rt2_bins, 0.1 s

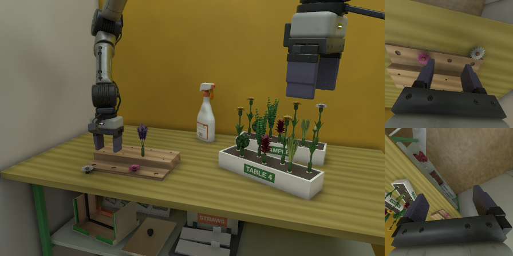R 605 57 387, 0 0 -100, 0 -100 0, 94. L -63 138 107, 0 0 -100, -93 -37 0, 58. Base. Camera 753 -421 454, -60 74 -28, 78 63 1

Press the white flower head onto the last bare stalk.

0 128 128 128 128 128 128 0 114 120 122 128 128 128 98 128 128 128
